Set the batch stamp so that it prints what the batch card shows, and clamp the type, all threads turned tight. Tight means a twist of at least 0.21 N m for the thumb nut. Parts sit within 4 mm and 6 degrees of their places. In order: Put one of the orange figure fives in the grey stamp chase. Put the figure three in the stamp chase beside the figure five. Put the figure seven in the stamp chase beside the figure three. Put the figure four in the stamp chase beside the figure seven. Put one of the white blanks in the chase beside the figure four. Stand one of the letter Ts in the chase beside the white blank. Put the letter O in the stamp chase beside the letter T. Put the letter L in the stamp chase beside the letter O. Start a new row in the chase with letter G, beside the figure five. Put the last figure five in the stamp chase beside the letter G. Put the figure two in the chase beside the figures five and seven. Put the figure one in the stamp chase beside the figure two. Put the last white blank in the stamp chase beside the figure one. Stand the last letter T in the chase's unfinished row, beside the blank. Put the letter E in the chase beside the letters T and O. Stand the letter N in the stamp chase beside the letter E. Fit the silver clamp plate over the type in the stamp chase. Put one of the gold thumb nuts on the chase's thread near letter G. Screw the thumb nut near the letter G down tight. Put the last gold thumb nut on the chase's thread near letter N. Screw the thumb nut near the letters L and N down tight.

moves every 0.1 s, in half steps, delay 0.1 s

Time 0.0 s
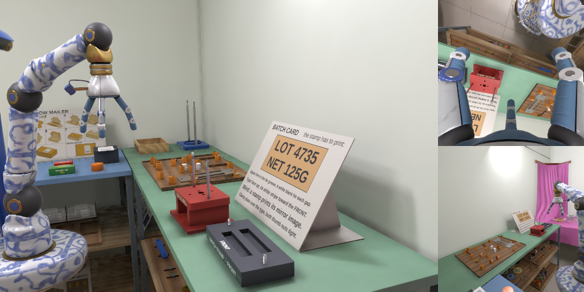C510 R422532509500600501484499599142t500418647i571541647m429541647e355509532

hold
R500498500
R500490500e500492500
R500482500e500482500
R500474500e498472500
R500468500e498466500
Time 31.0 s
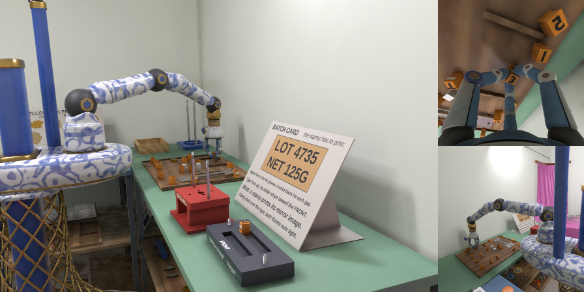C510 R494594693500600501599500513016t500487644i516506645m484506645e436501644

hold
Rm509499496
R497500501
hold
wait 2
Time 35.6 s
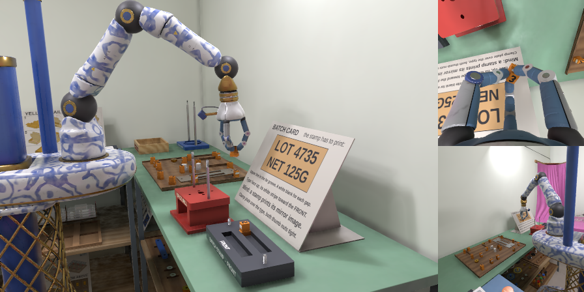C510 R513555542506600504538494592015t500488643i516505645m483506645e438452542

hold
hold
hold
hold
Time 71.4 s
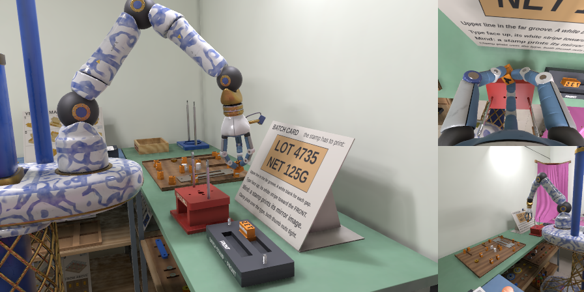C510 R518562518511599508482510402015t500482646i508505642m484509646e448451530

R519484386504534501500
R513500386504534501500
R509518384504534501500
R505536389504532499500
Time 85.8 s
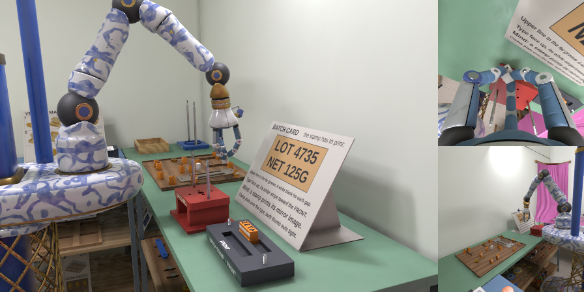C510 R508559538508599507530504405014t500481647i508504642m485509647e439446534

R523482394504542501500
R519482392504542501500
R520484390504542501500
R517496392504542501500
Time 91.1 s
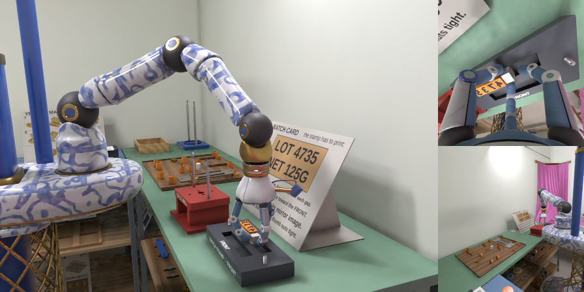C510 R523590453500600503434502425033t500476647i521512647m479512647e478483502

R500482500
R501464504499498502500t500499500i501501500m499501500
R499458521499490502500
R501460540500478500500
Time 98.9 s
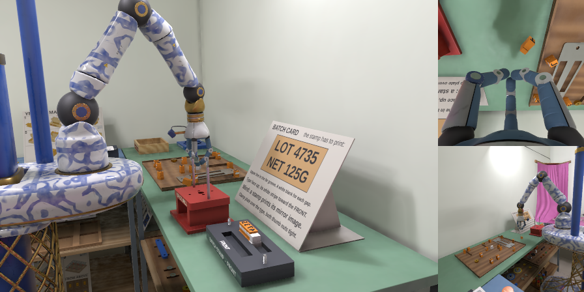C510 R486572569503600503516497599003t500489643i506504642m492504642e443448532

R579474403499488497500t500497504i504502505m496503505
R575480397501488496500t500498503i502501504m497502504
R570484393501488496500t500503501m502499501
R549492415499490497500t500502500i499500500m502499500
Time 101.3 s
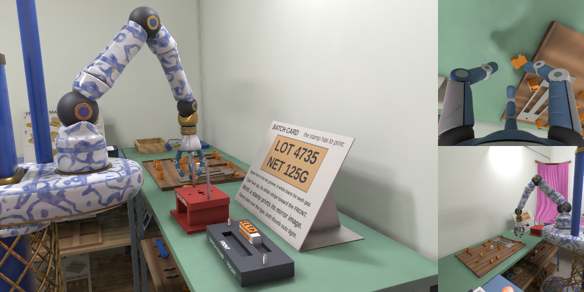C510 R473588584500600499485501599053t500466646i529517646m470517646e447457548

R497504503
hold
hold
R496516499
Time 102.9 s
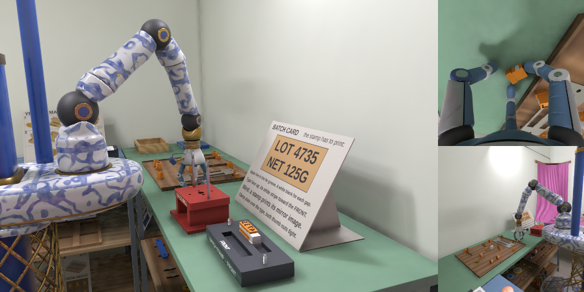C510 R476599583500600500484500599053t500466646i529517646m470517646e454465552

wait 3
R500500500
hold
hold
R489502507500496500500t500504500i496498500m504498500
R479504512500494500500
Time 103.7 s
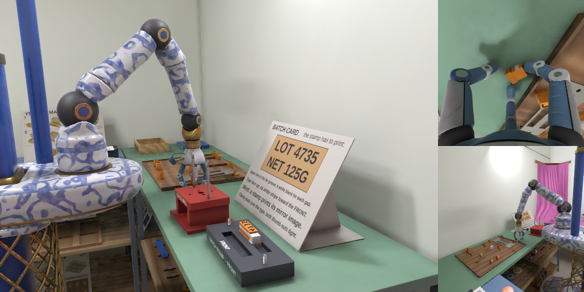C510 R476599584500600500483500599053t500466646i529517646m470517646e454465552

R474504512500494500500t500504500i497498500
R477502511500494500500t500503499i497498499m503498499
R487500506500496500500t500501500i499499500m501499500
Rt500502499i497498499m503498499
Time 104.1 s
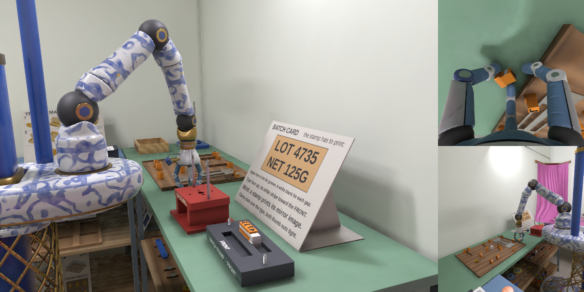C510 R471600586500600500479500598042t500471646i525515646m475515646e451465555

Rt500505499i494496498m507496498
Rt500503501i498498501m503499501
Rt500507501i494497501m506497501
Rt500509501i493496502m507496502
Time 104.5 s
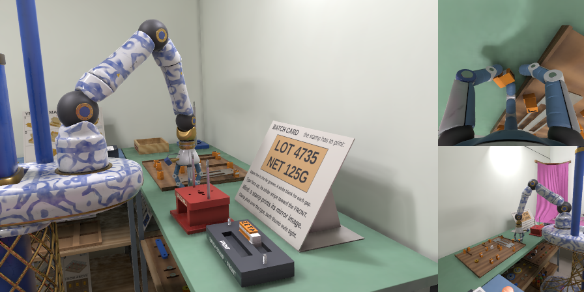C510 R471600586500600500479500598034t500475646i522512646m479512646e451465554

Rt500512500i490495500m509494500
Rt500511500i490494500m510494500
Rt500501498i498499498m503498497
Rt500503496i497498496m507495495
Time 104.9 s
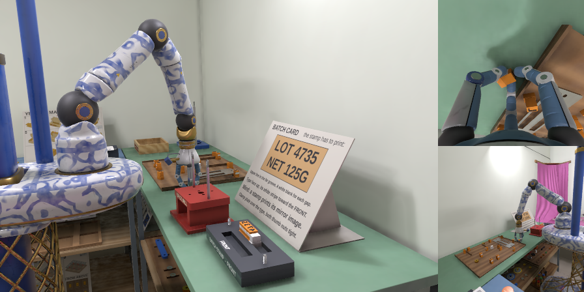C510 R471600586500600500479500598018t500482648i511507646m484511648e451465554

Rt500506495i496497495m510492492
Rm508492495
Rt500509497i495498498m508492496
hold
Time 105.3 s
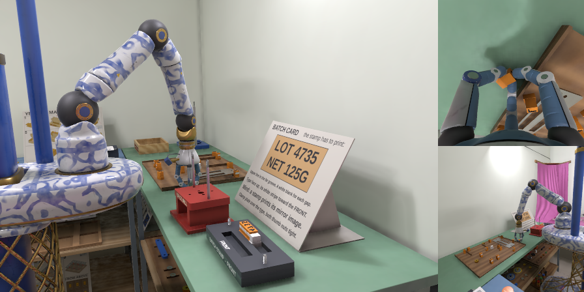C510 R471600586500600500479500598016t500482646i510506643m486511646e451465554

Rt500506498i499500500m504493498
hold
R500490500m505492497
R500472500
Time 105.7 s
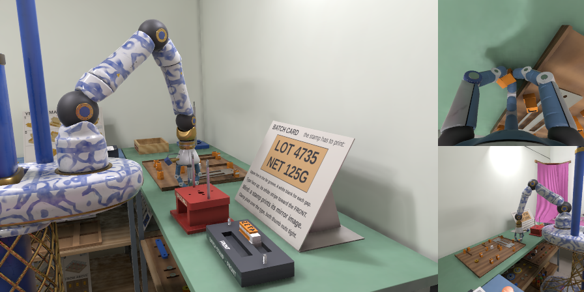C510 R471600586500600500479500598017t500482646i510506644m485511646e451465554

R500456500
R502446501500502500500
R511450500500516500500
R523462500500534500500t500507497i498498499m506491496
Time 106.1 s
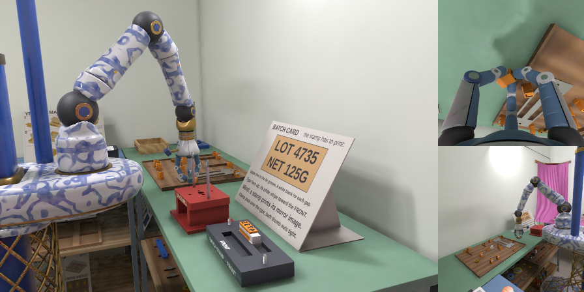C510 R472589586500600500483500599017t500482646i510506644m485511646e447458549

R533478503500550500500m506490496
R539490503499558502500t500508497i496497498m508489495
R542496502499562502500t500509496
R544498503500564500500
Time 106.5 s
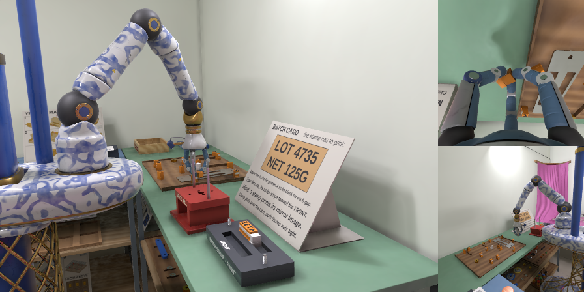C510 R480586587499600500525500597016t500482647i509506643m485510646e448459549

R544496503501564498500
R542496502501564498500
R542498502501562498500
R542498502500562500500
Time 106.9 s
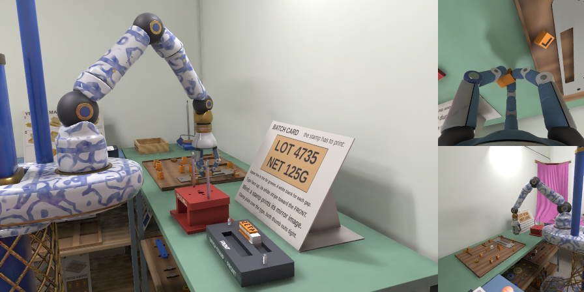C510 R488585587500600500563500578016t500482646i509506643m485510646e448460552

R542498502500562500500
R542498502501564498500
R544496503501564498500
R542496502500562500500
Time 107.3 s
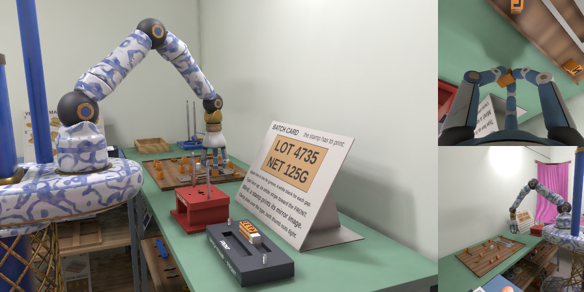C510 R497585588500600500592500540016t500482646i509506643m485510646e450464555

R542496502500562500500i498498499m508489494
R542498502501564498500
R542498502501564498500
R542498502501564498500
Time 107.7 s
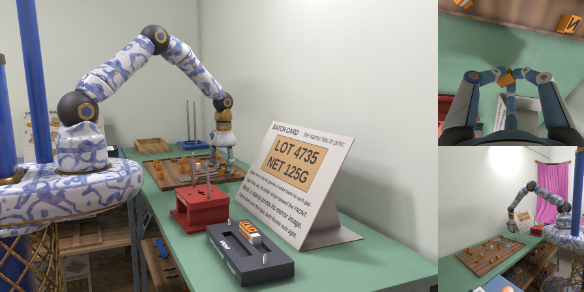C510 R508584589500600500599500487016t500482646i510506644m485510646e452470559

R536498500507558492500
R526498499518548479500
R512500496529532466500
R499500496535516455500
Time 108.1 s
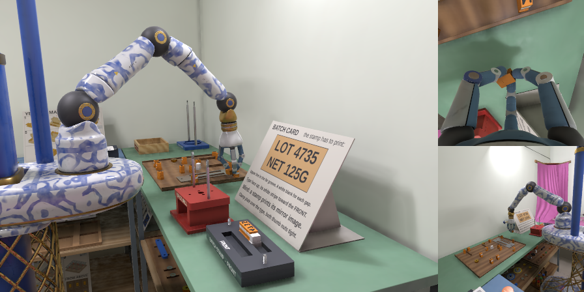C510 R514584589515598511588492453016t500482646i509506644m485509646e450467558

R490502492538504448500
R486504486535500444500
R486500486535498444500
R485496495536498445500e577540408
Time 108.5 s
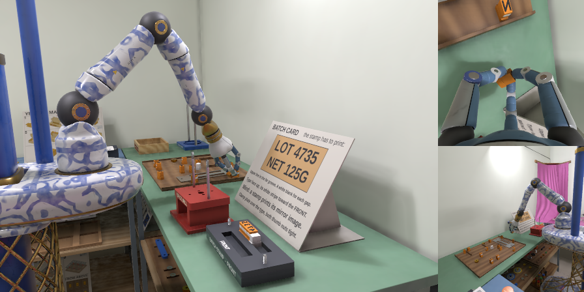C510 R513585587547583530580474446016t500482646i509506644m484509646e455461543

R484494498540498446500e571564449
R479496499540496446500
R482508496536496453500
R487526495528498463500
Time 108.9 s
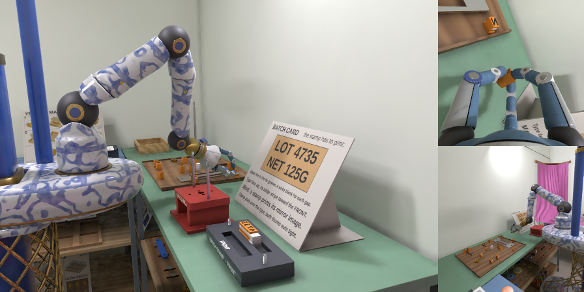C510 R511585586574546550567460437016t500482646i509506644m484509646e474479531

R490538499518498474500
R494538500509498486500
R497528501
R497512501501500498500
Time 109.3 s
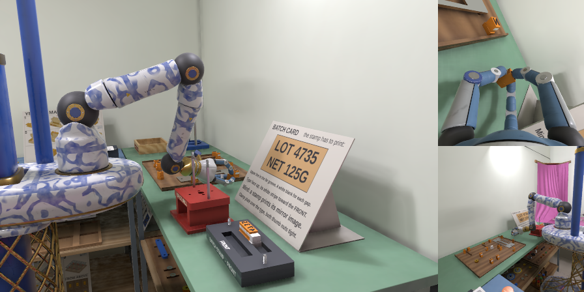C510 R510592586578533553563458434016t500482646i509506644m484509646e480494532

Ri499498499m507489495
hold
R500500500
R500504500
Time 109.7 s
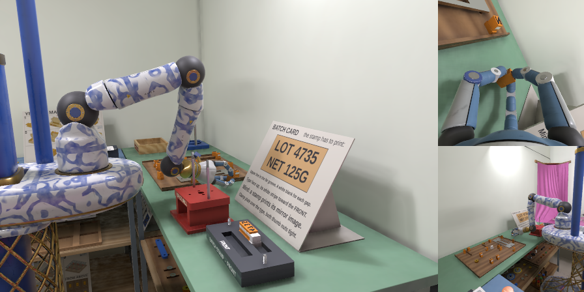C510 R510592586578533553562458434016t500482647i509505644m484509646e480495533

R500510500
R500516500
R500516500
R500512500t500505498i500499500m504494498
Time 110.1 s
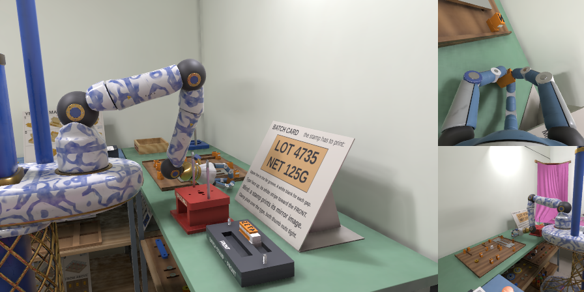C510 R510595586578533553562458434016t500482647i509505644m484509646e481498533

Rt500501500i499500500m501500500
Rt500499500i501501500m499500500
Rt500498500i502501500m499500500
Rt500498499i503501500m498500499
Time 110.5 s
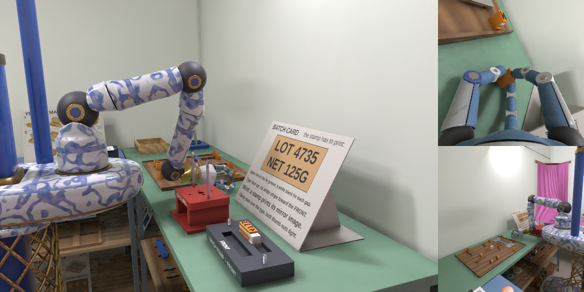C510 R510596586578533553562458434019t500480647i510506644m483510647e481499533

Rt500497499i503502500m498501499
Rt500492500i510506502m492504500
Rt500490500i513508502m491505500
Rt500493500i512507502
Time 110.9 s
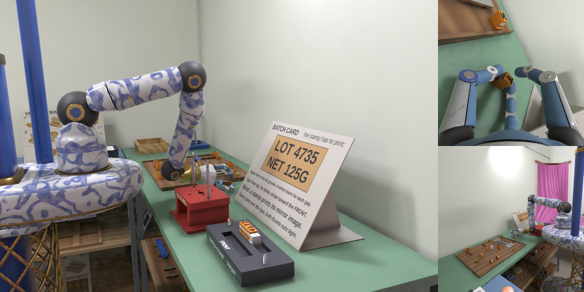C510 R510596586578533553562458434031t500474647i516509645m478512646e481499533

Ri508504501
Rt500499500i504502501
hold
R497492497
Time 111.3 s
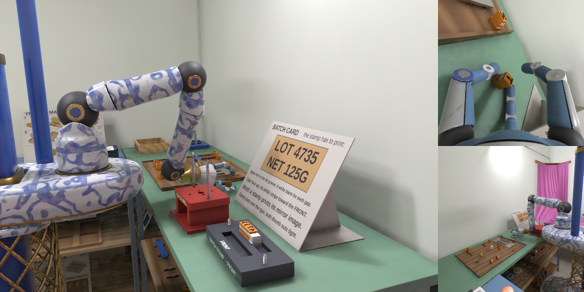C510 R510596586578533553562458434046t500469646i526515647m473515646e481499533

R492478493
R486466491
R486460491499500502500
R489460494492500510500
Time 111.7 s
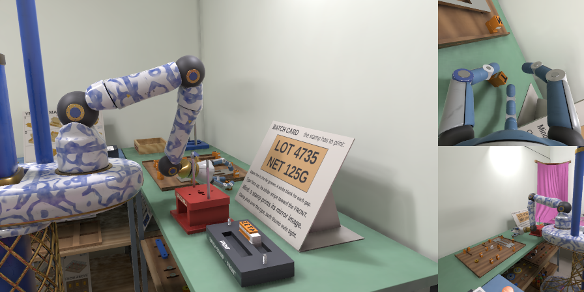C510 R507589584578533553563458434046t500469646i526515647m473515646e480492532

R496462499481500525500
R504468501471500539500t500505500i496498500m504498500
R509476503466500547500
R513482505462500552500t500505500i496498500
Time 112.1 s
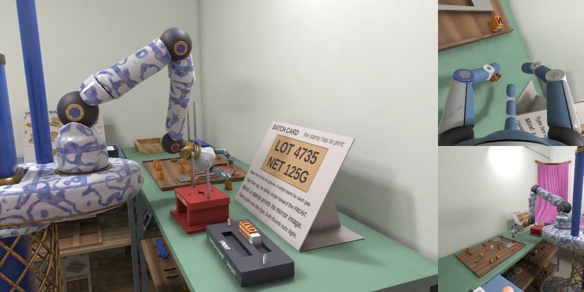C510 R507584584569556546571462440042t500471646i525514647m474515646e472475529

R515488505459500556500t500501499i498499499
R513496507462500554500t500505499i493496498m506496498
R511502512469500551500t500501500i499499500m501500500
R514504515471500547500t500503500i496498499m504498499e439520631
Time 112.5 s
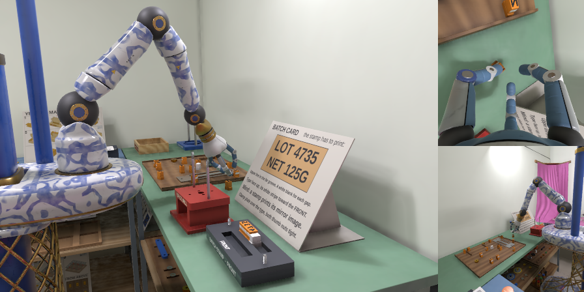C510 R509584585536590525584481449031t500476646i519511646m479512645e451458544

R516508514469498546500t500498501i503502501m499501501e468550614
R518514504465500545500e501570587
R514512503470500536500
R508510501479500524500
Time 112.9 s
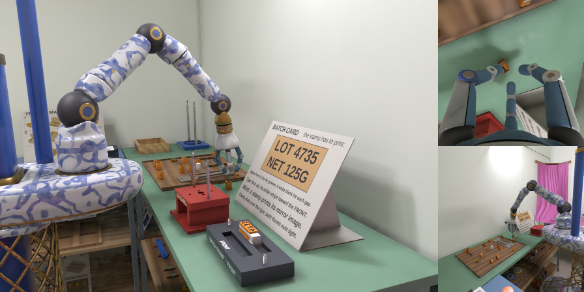C510 R511586587506600505588497452034t500475647i521513646m479513646e449470562

R503508499489500513500
R500504500
hold
hold
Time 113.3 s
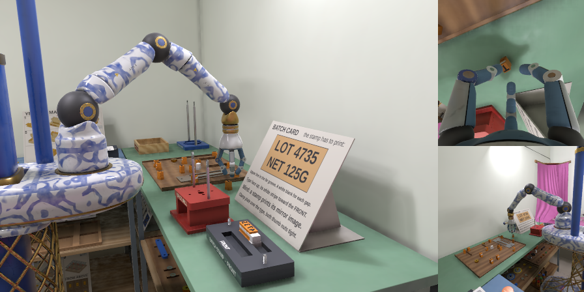C510 R511587587500600500588500452035t500475647i522513646m479513646e451474564

R498500499500486500500
R494498498500470500500
R491498497500448500500
R489500494500430500500
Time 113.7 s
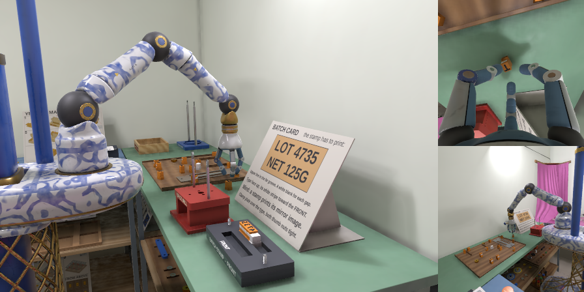C510 R510586586500600500594500467035t500475647i522513646m479513646e451473563

R487500493500420500500
R487498495500416500500
R487498495499422502500
R491498497500436500500
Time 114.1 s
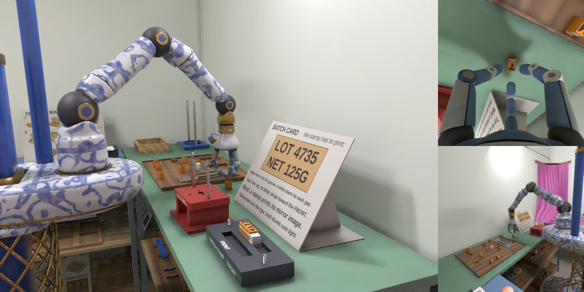C510 R508586585501600500597500526035t500475647i522513646m479513646e453470559

R492500497500454500500
R494500500499470502500
R498500499499484502500
hold
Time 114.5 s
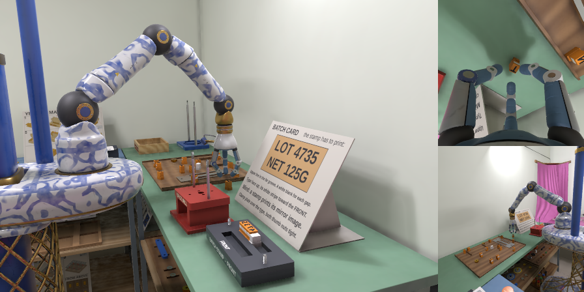C510 R506587585500600500584500555035t500475647i522513646m479513646e454469556

hold
R500512500
R503524499502500501500
R503532499
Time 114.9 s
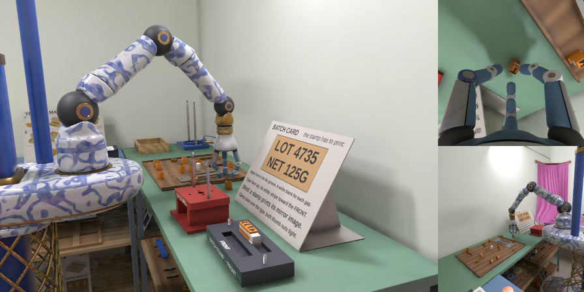C510 R506589585500600500583500556035t500475647i522513646m479513646e455470556

R501532498
R500528500
R500522500
R500512500
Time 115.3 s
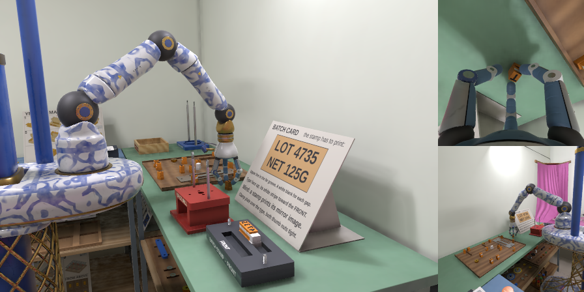C510 R507595585500600500583500556035t500475647i522513646m479513646e457473557

hold
hold
Rt500503500i498499500m502499500
Rt500509500i493496500m507496500
Rt500512500i490494500m510494500
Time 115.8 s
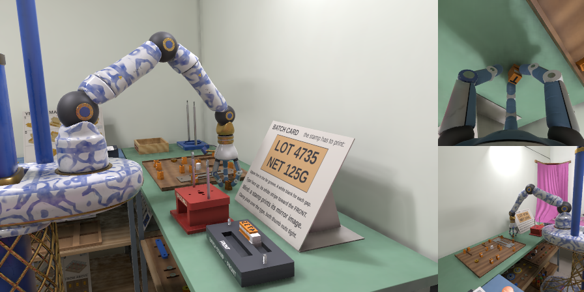C510 R507596585500600500583500556033t500476647i521512646m479512646e458474557

Rt500512500i490494500m510494500
Rt500500499i498499499m501499499
Rt500500498i495498496m505498496
Rt500502496i490496493m509496493
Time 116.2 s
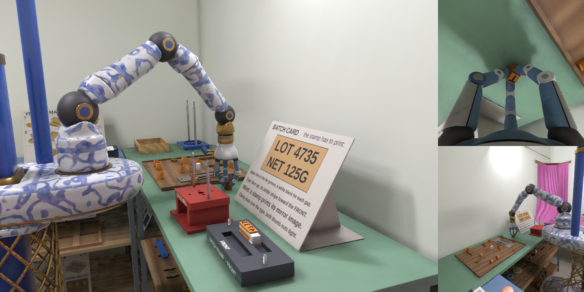C510 R507596585500600500583500556019t500486646i517508648m483508647e458474557

Rm510496494
hold
hold
hold
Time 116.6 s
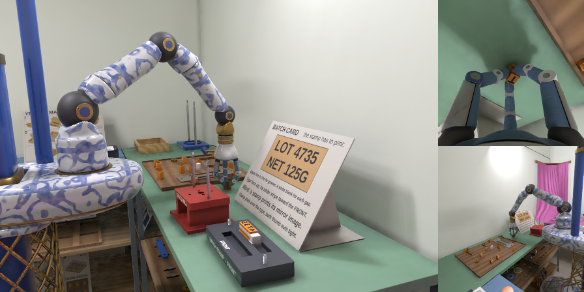C510 R507596585500600500583500556015t500488643i516506645m484506645e458474557

hold
R500480500
R500460500
R499446497
R501436492500498500500t500501500
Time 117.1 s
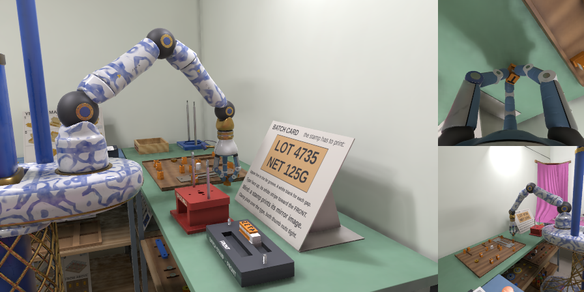C510 R507589585500600501583500556015t500488643i516506645m484506645e455470555

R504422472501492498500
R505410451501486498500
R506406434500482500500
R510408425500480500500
